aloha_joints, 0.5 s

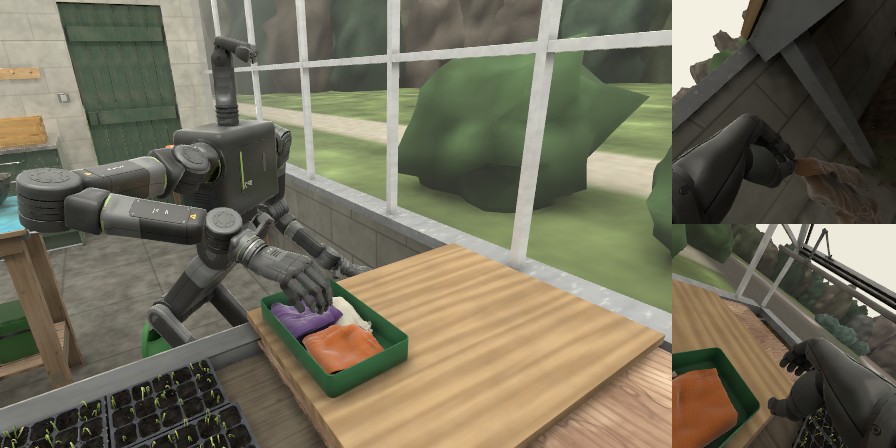R joints 50 97 -63 126 23 -33 79, 448 -409 967, 42 3 -91, 91 -10 41, 50, tips 15 14 124, 21 79 126, 4 79 125, -12 80 122, -27 82 109. L joints -18 18 -13 87 -54 -31 87, 335 318 554, 28 12 -95, -87 -38 -31, 0, tips 15 -34 124, 22 -48 125, 4 -46 125, -12 -47 122, -28 -49 109. Torso joints 284. Base. Camera 747 -994 1379, -36 86 -36, 93 37 -4
[-0.321, 0.317, -0.220, 1.517, -0.935, -0.548, 1.510, 0.00, 0.015, -0.034, 0.124, 0.022, -0.048, 0.125, 0.004, -0.046, 0.125, -0.012, -0.047, 0.122, -0.028, -0.049, 0.109, 0.868, 1.693, -1.104, 2.199, 0.403, -0.580, 1.370, 0.52, 0.015, 0.014, 0.124, 0.021, 0.079, 0.126, 0.004, 0.079, 0.125, -0.012, 0.080, 0.122, -0.027, 0.082, 0.109, 0.284, 0.000, 0.000, 0.000]

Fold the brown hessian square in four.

[-0.357, 0.451, -0.219, 1.799, -0.710, -0.689, 1.326, 0.00, 0.017, -0.050, 0.118, 0.020, -0.038, 0.120, 0.005, -0.043, 0.123, -0.012, -0.048, 0.122, -0.028, -0.050, 0.109, 0.890, 1.667, -1.054, 2.211, 0.483, -0.639, 1.343, 0.51, 0.015, 0.015, 0.124, 0.021, 0.079, 0.126, 0.004, 0.079, 0.125, -0.012, 0.080, 0.122, -0.027, 0.082, 0.109, 0.283, 0.000, 0.000, 0.000]
